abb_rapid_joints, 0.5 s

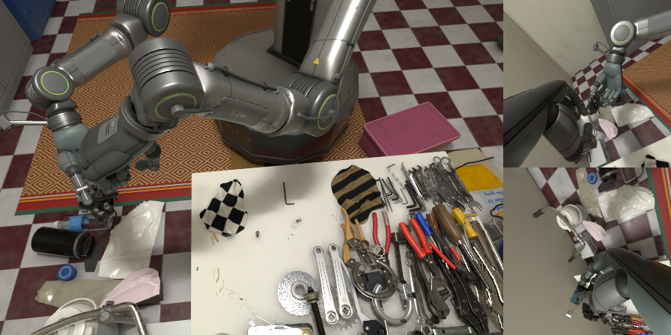R joints 45 -4 57 42 -67 118, 808 81 249, 35 94 -3, 8 -6 -100, 2, tips 17 43 148, 30 63 149, 5 63 149, -15 63 145, -33 62 130. L joints 44 14 92 37 -100 -18, 723 168 348, -1 0 -100, -73 68 1, 7, tips 20 -38 128, 21 -74 129, 7 -51 88, -11 -48 78, -26 -47 71. Torso joints 392. Camera 807 519 830, -40 -34 -85, -64 77 -1
T_ROB_R: MoveAbsJ [45.0,-4.2,56.8,42.5,-66.7,117.6], vmax, fine, tool0;
T_ROB_R: g_MoveTo 2.0;
T_ROB_R: Set_thumb [17.1,43.1,147.8];
T_ROB_R: Set_index [30.0,62.7,148.7];
T_ROB_R: Set_middle [4.5,63.2,148.7];
T_ROB_R: Set_ring [-15.2,62.7,144.6];
T_ROB_R: Set_little [-32.8,61.7,130.0];
T_ROB_L: MoveAbsJ [44.1,13.9,92.5,36.6,-99.8,-18.3], vmax, fine, tool0;
T_ROB_L: g_MoveTo 6.7;
T_ROB_L: Set_thumb [20.4,-38.1,127.8];
T_ROB_L: Set_index [21.3,-73.7,129.4];
T_ROB_L: Set_middle [7.3,-51.5,88.4];
T_ROB_L: Set_ring [-11.4,-47.8,78.5];
T_ROB_L: Set_little [-25.6,-46.7,71.3];
Set_torso [391.9];

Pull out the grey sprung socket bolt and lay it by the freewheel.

T_ROB_R: MoveAbsJ [45.0,-4.2,56.8,42.5,-66.8,117.6], vmax, fine, tool0;
T_ROB_R: g_MoveTo 0.0;
T_ROB_R: Set_thumb [21.2,77.7,132.1];
T_ROB_R: Set_index [22.3,36.3,134.1];
T_ROB_R: Set_middle [4.9,55.0,144.9];
T_ROB_R: Set_ring [-14.4,56.9,141.7];
T_ROB_R: Set_little [-32.8,61.6,130.0];
T_ROB_L: MoveAbsJ [49.5,7.7,78.6,30.9,-92.0,-23.9], vmax, fine, tool0;
T_ROB_L: Set_thumb [20.4,-38.3,127.7];
T_ROB_L: Set_index [21.2,-73.6,129.4];
T_ROB_L: Set_middle [7.2,-51.6,88.9];
T_ROB_L: Set_little [-25.5,-46.7,71.4];
